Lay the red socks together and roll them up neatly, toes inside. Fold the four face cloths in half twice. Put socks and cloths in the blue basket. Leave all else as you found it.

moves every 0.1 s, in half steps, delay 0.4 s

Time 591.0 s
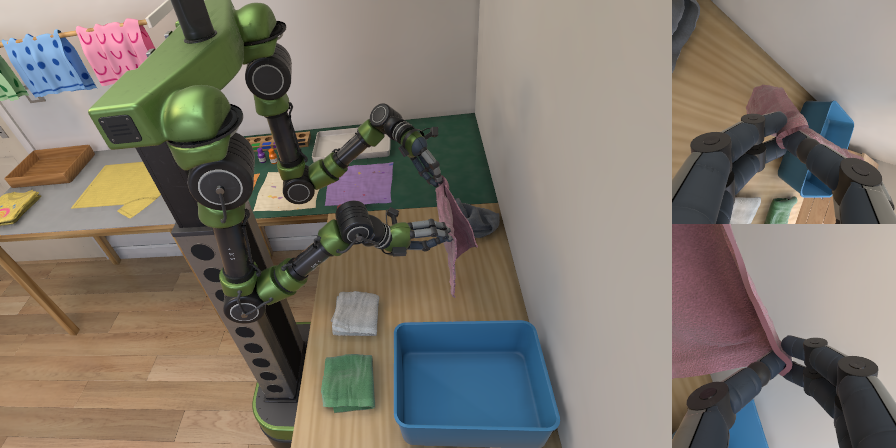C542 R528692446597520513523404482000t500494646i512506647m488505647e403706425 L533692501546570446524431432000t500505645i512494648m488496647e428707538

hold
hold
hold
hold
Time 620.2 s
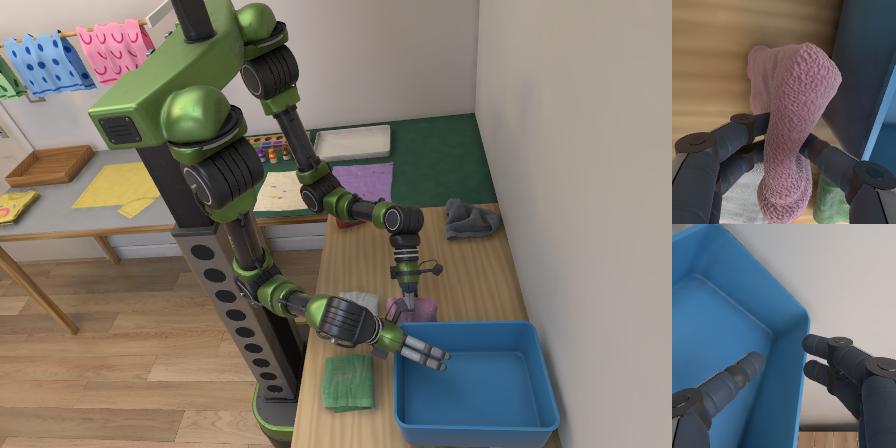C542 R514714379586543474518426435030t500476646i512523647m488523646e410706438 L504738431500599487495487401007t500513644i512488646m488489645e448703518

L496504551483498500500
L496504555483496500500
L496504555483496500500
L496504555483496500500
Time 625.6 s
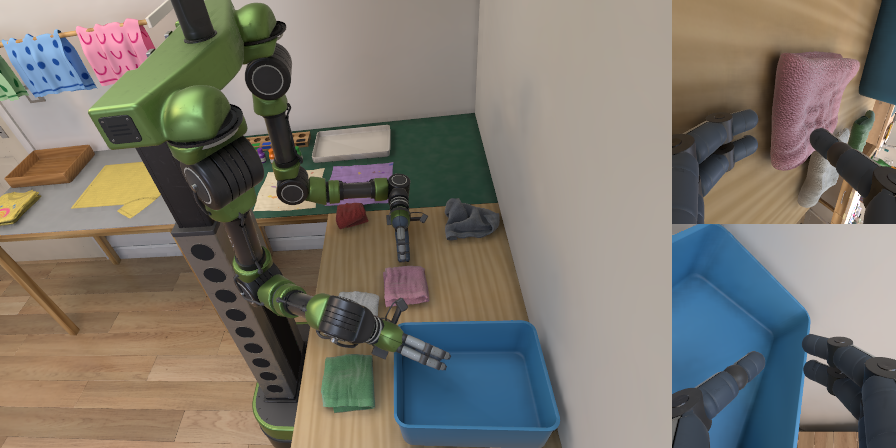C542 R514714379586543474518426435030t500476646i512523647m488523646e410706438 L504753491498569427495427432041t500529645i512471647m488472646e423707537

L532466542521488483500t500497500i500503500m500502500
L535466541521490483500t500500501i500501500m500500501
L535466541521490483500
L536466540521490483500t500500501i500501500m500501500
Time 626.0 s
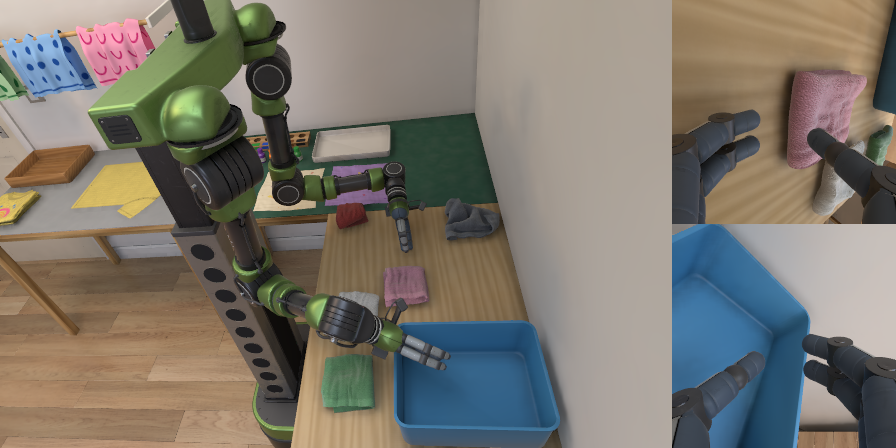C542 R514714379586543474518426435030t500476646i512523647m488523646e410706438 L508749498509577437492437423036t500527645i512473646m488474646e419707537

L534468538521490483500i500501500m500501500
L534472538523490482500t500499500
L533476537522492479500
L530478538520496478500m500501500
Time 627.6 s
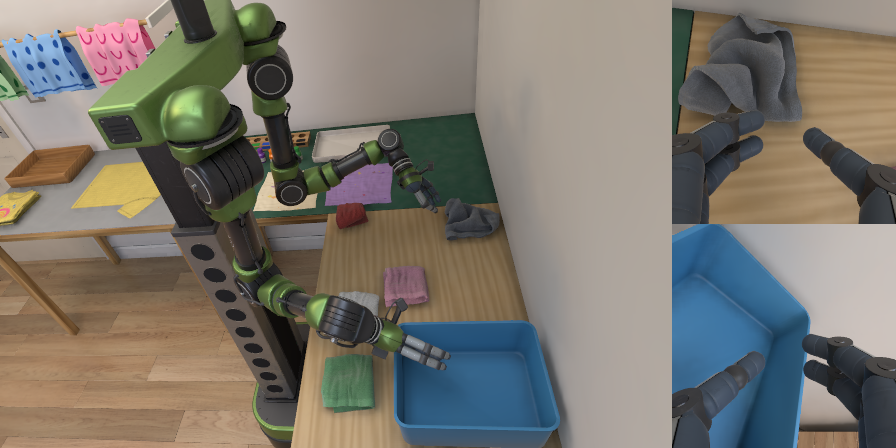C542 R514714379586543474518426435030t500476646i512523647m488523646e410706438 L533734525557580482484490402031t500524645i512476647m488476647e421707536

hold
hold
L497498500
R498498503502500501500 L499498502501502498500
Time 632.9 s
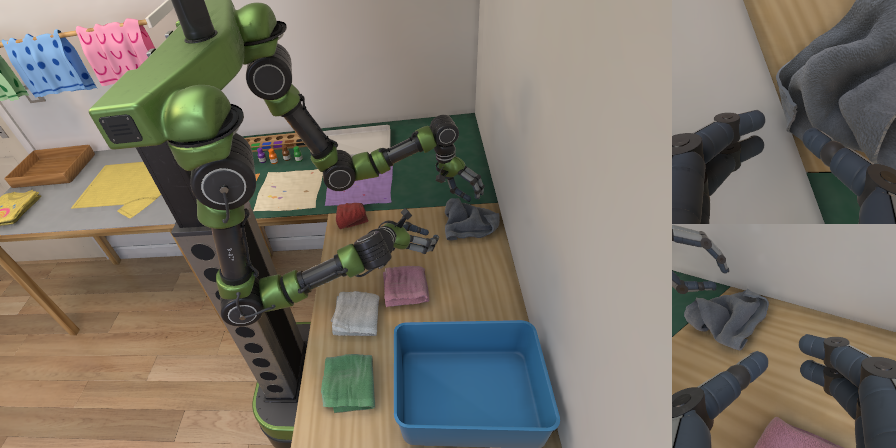C542 R522723478580550535541497409025t500479645i512520647m488520647e401705423 L564737534553573456444568547030t500524645i512477647m488477647e461702541

L526510494506538502500t500502500i500499500m500499500
L522512493506538502500i500499500m500499500
L519512494506538502500i500499500
L515514496505536503500i500499500m500499500
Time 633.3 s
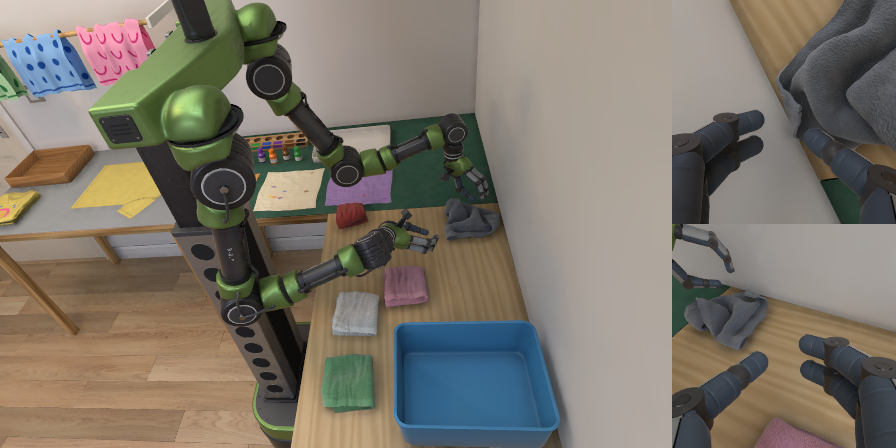C542 R522723478580550535541497409025t500479645i512520647m488520647e401705423 L568739534543575449452567557032t500525645i512476647m488476647e468699542

L511514495505534503500
L506518495503524502500
L502520494
L501526496
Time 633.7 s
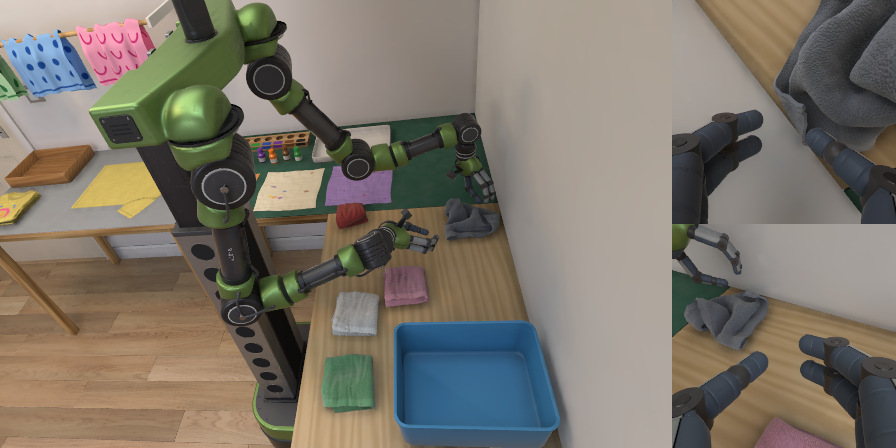C542 R522723478580550535541497409025t500479645i512520647m488520647e401705423 L573741532529577443466564569035t500527645i512475647m488475647e477695543

L499528494
L499530494
L500528493
L500524493
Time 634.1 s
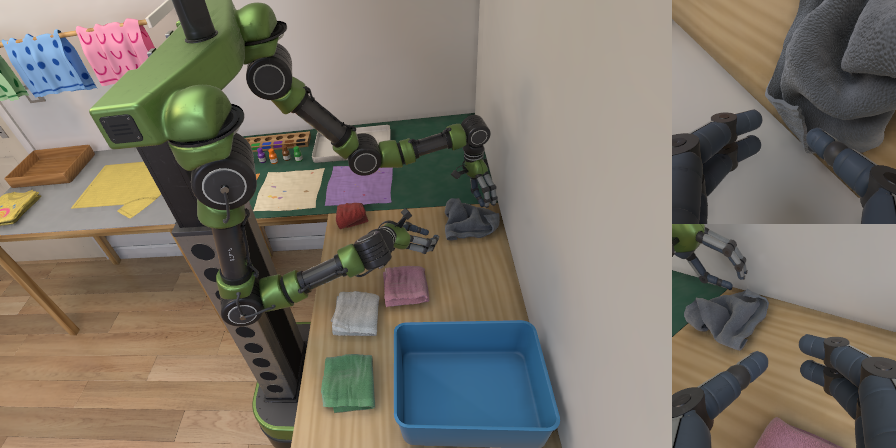C542 R522723478580550535541497409025t500479645i512520647m488520647e401705423 L574745532518579441476562575035t500527645i512474647m488474647e482691543

L500516493
L500508490
L499502487
L501498484
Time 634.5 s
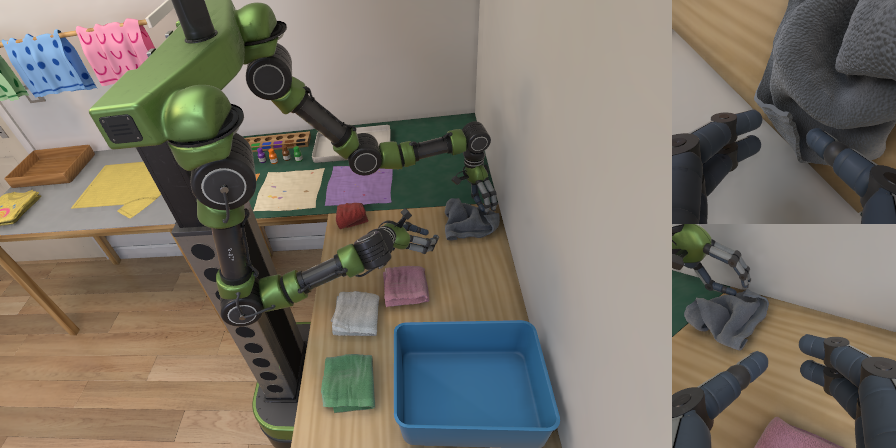C542 R522723478580550535541497409025t500479645i512520647m488520647e401705423 L574750531518579441476562575035t500527645i512474647m488474647e482691543

L501498481
L502498480
L502498477
L503498475
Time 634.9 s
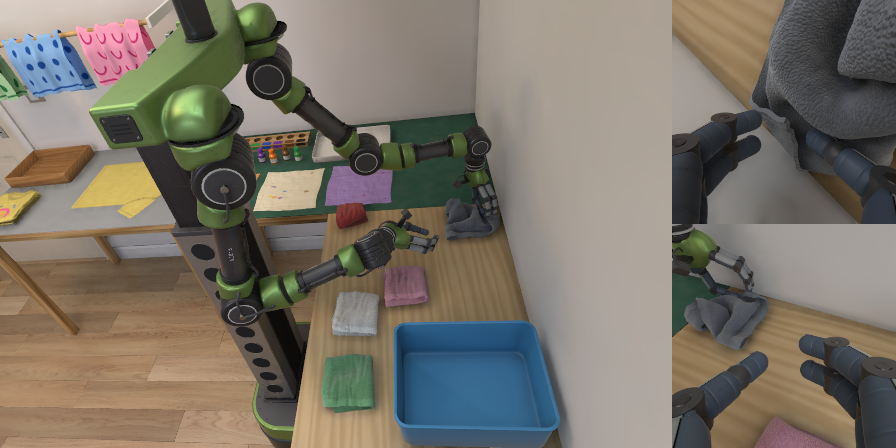C542 R522723478580550535541497409025t500479645i512520647m488520647e401705423 L575752529518579441476562575035t500527645i512474647m488474647e483691542

L503498475
L503498482
hold
hold
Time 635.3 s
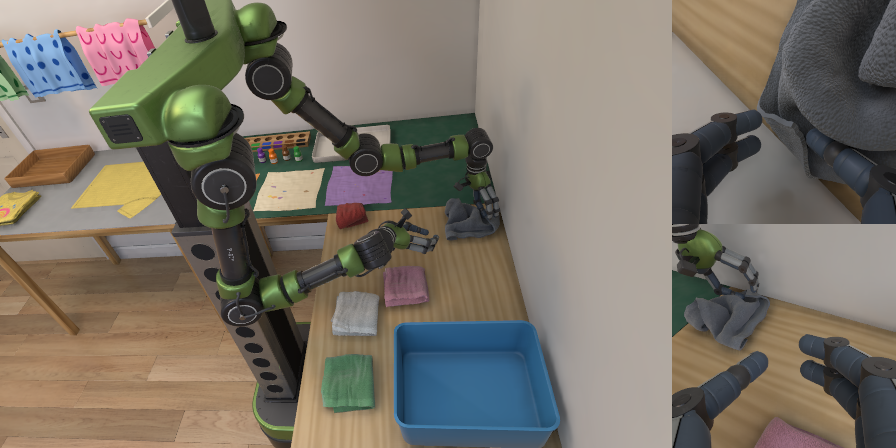C542 R522723478580550535541497409025t500479645i512520647m488520647e401705423 L575752526518579441476562575035t500527645i512474647m488474647e483690541

L498498499
hold
Lm500501500
L499500494501500496500t500497499i500503499m500503499
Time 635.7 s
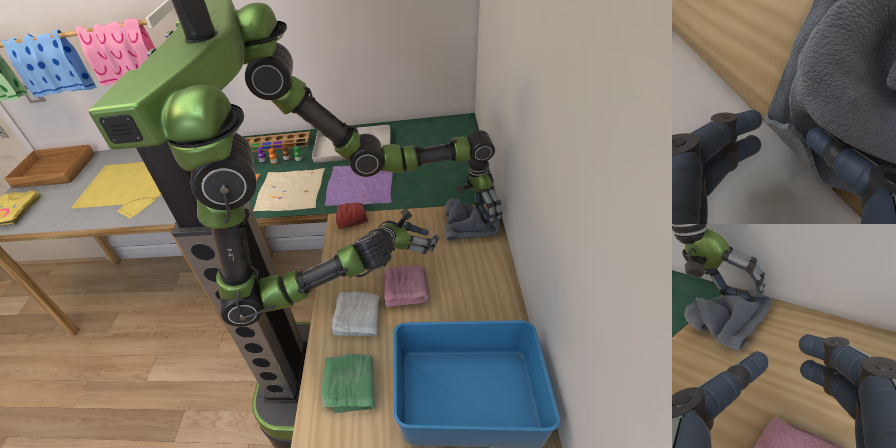C542 R522723478580550535541497409025t500479645i512520647m488520647e401705423 L576752523518579441476562575035t500527645i512474647m488474647e484690540

L497500491501500491500t500498500i500502500m500502500
L496502488502500490500t500497499i500503499m500503499
L496502488504500488500t500499501i500501500m500502500
L497502491504500488500t500499500i500501500
L497502493504500488500t500494499i500505499m500505499
L497504498501500491500t500499500i500500501m500499500
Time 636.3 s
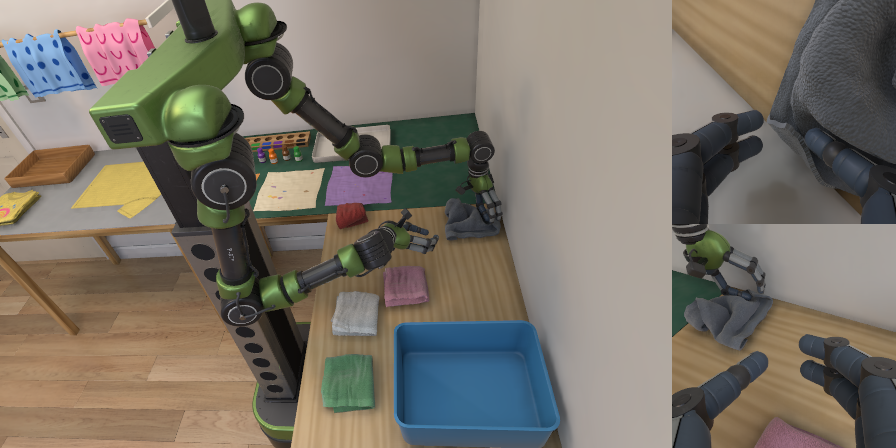C542 R522723478580550535541497409025t500479645i512520647m488520647e401705423 L576752522520578441477562575032t500525645i512476646m488476646e483691539

Lt500496499i500503499m500503499
L498502503t500500501i500501501m500501501
L498502503i500501500m500501500
L497502505t500496499i500504499m500503499
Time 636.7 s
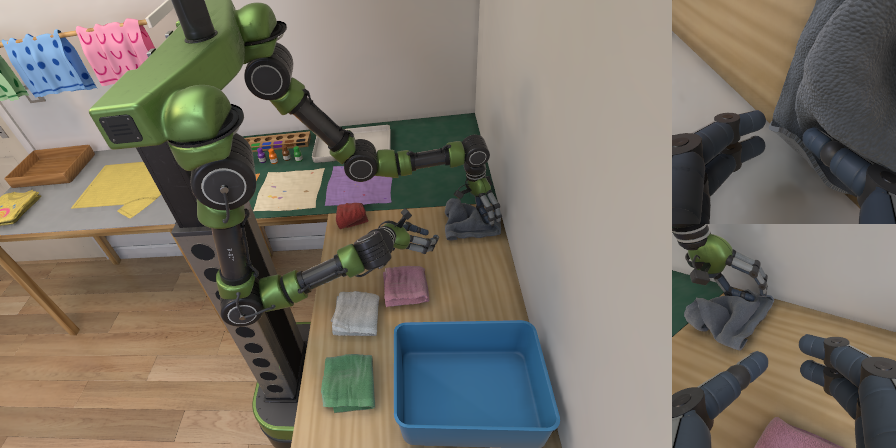C542 R522723478580550535541497409025t500479645i512520647m488520647e401705423 L576753520525578443482562576028t500523645i512478646m488478646e479693538

L497500505t500496500i500504500m500504500
L495500507
Lt500498501i500503501m500503501
L495498507t500497501i500504501m500504501
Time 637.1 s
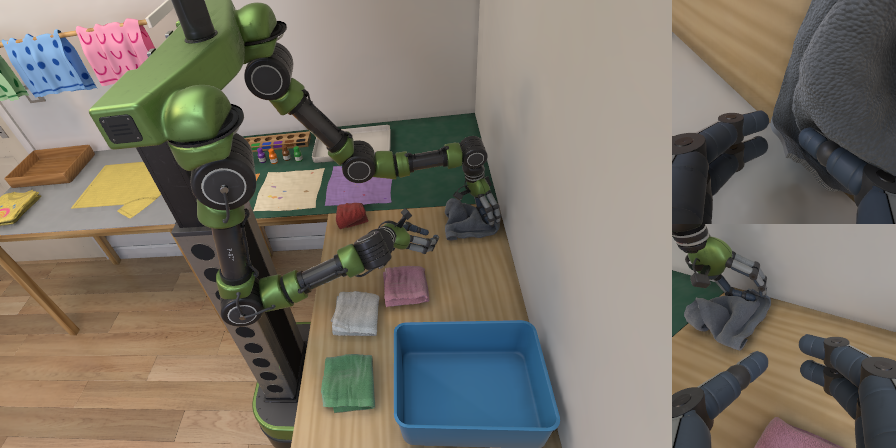C542 R522723478580550535541497409025t500479645i512520647m488520647e401705423 L576754520527577443483562576024t500521645i512480646m488480646e478694538

L495496507t500496500i500504500m500504500
L495494507t500495500i500505500m500505500
L495492507t500498499i500502499m500502499
L495492504t500493497i500506498m500506498
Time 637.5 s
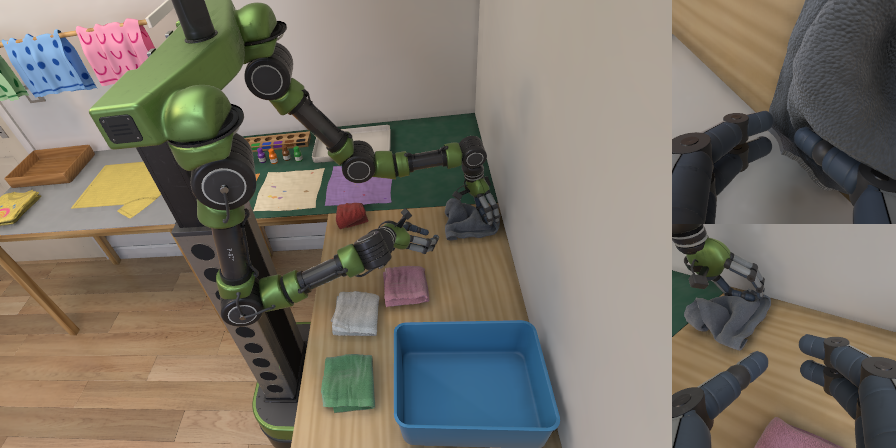C542 R522723478580550535541497409025t500479645i512520647m488520647e401705423 L576754521527577443483562576016t500517645i512484646m488484646e477694539

L495494504t500487494i500510496m500510496
Lt500486494i500512496m500512496
hold
hold
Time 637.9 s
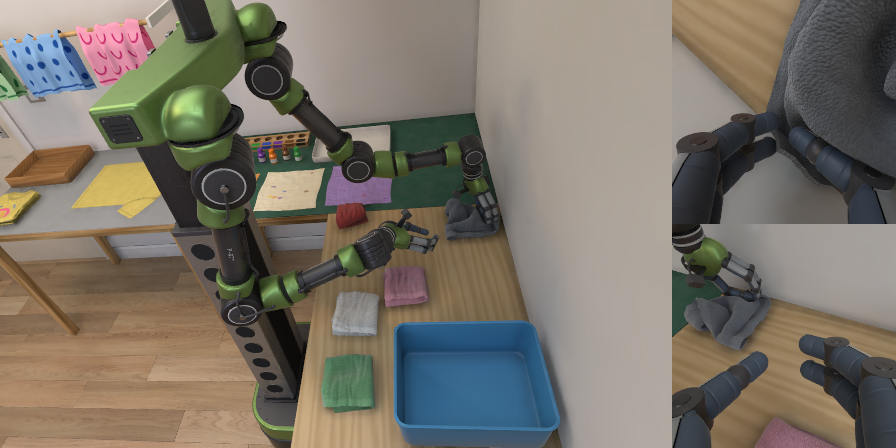C542 R522723478580550535541497409025t500479645i512520647m488520647e401705423 L575754523527577443483562576007t500512645i512488647m488488647e477695539

Lt500491496m500509496
Li500505498
hold
Lm500510496
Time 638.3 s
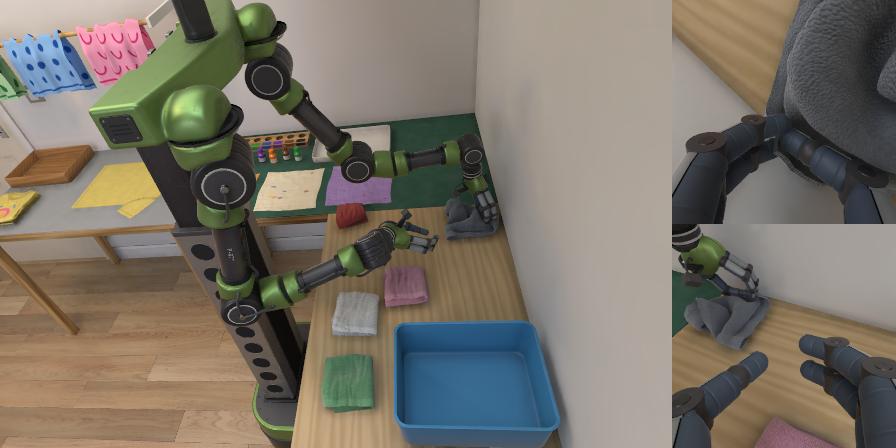C542 R522723478580550535541497409025t500479645i512520647m488520647e401705423 L575753523527577443483562576000t500505642i512497644m488493645e476695539

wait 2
L498492499497496500500
L497486500496492499500
L494482501493490500500
L493478500493490500500
L491476499493490500500
L491474499493490500500
L490472500491490499500
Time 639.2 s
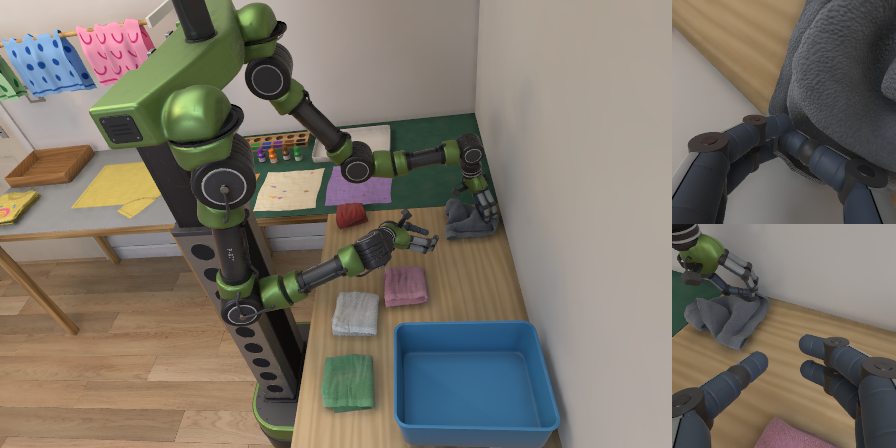C542 R522723478580550535541497409025t500479645i512520647m488520647e401705423 L575752523529576442481564575000t500505642i512497644m488493645e476695539

L490470500491490499500
L488470499491490499500
L488468499493490500500
L487464498490486498500
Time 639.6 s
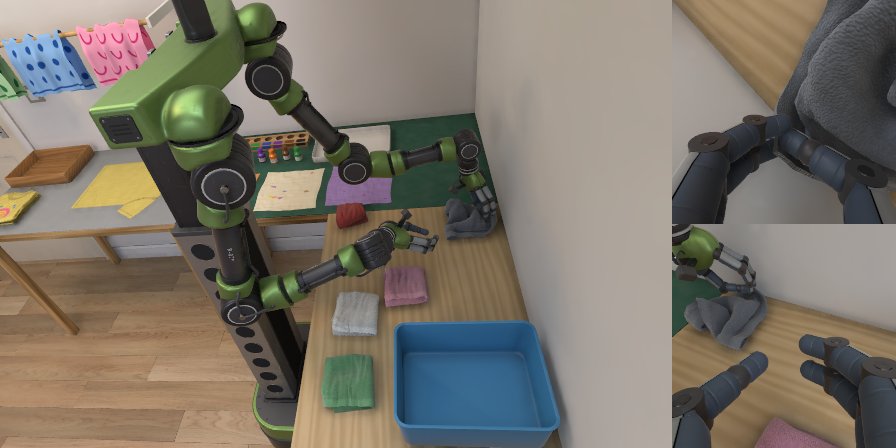C542 R522723478580550535541497409025t500479645i512520647m488520647e401705423 L574748523532574441477567571000t500505642i512497644m488493645e474696540

L485462497486480495500
L479460495486478493500
L477454494486476493500
L473450493486476493500
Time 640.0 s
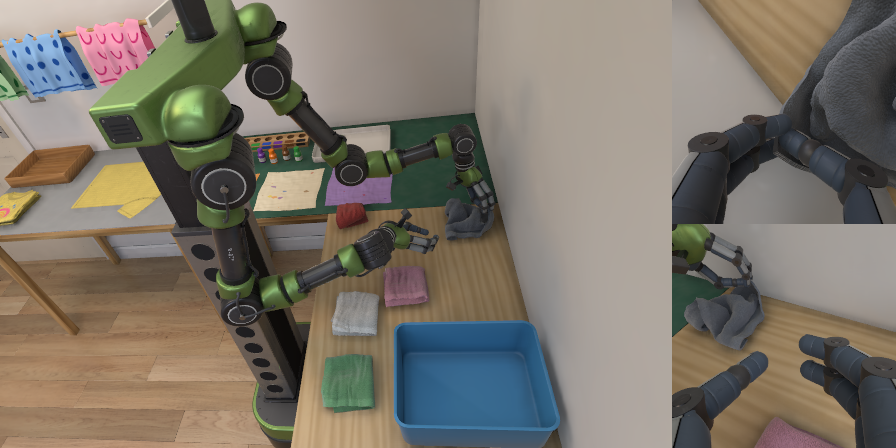C542 R522723478580550535541497409025t500479645i512520647m488520647e401705423 L572742523537571440473570566000t500505642i512497644m488493645e471698540

L472448491484476491500
L471446489483476493500
L471444489483476493500
L469442488483476493500
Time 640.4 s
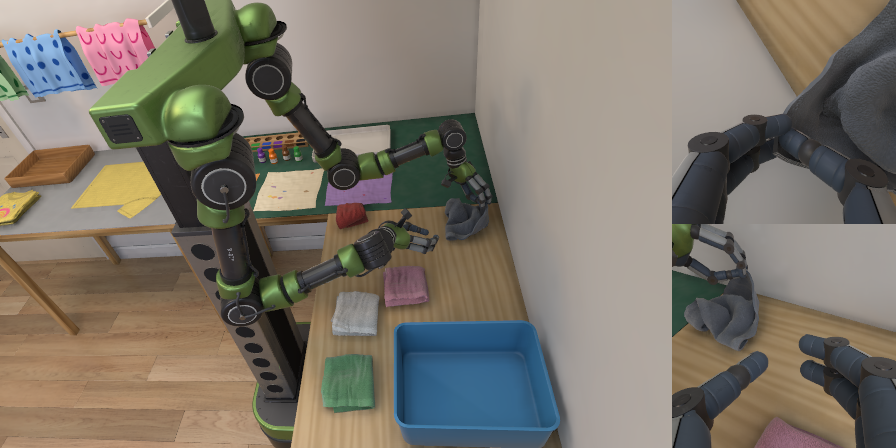C542 R522723478580550535541497409025t500479645i512520647m488520647e401705423 L570735522548564440467577555000t500505642i512497644m488493645e465701540

L469442488484476491500
L470442487484478491500
L472444488486478493500
L475444487487480491500
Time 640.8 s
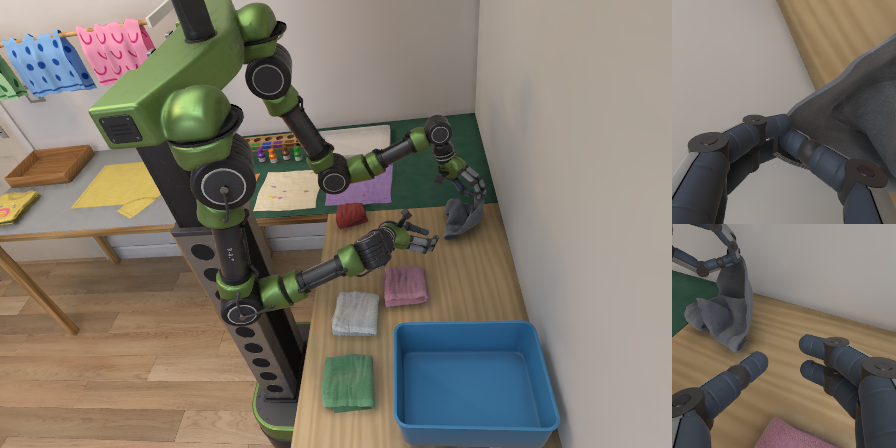C542 R522723478580550535541497409025t500479645i512520647m488520647e401705423 L564724520561555443463584541000t500505642i512497644m488493645e455704540

L476444488490482490500
L478444490491484489500
L478444490491484489500
L479444488492484490500
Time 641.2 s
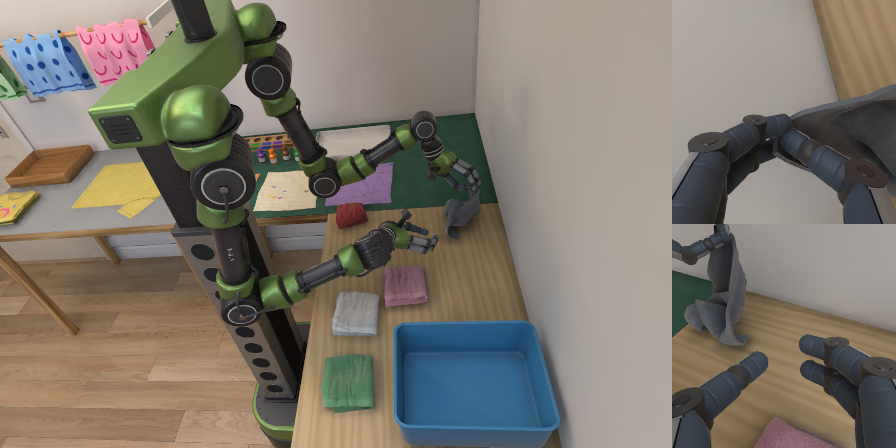C542 R522723478580550535541497409025t500479645i512520647m488520647e401705423 L560716519570548447462588529000t500505642i512497644m488493645e449705539

L479444488492484490500
L479442488492484490500
L479444488491484489500
L479442488492484487500
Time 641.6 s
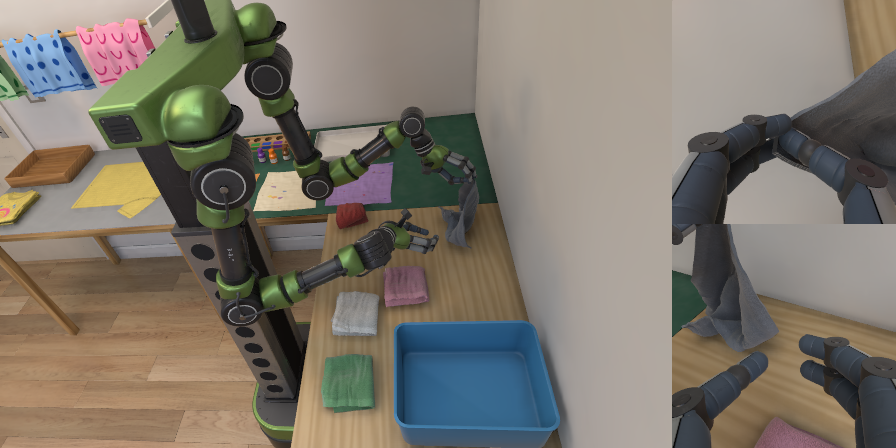C542 R522723478580550535541497409025t500479645i512520647m488520647e401705423 L557706517578540452465592521000t500505642i512497644m488493645e444706538

L479442488494484488500
L479442488492486490500
L480440486492486490500
L482440487491484489500
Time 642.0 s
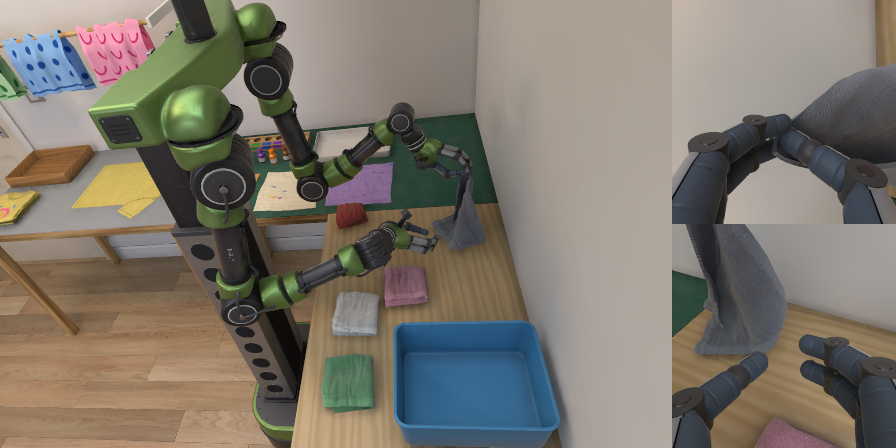C542 R522723478580550535541497409025t500479645i512520647m488520647e401705423 L554696515585533458469594513000t500505642i512497644m488493645e440707538

L481440485492484487500
L482440487492484487500
L481438485492484490500
L483438486492484490500
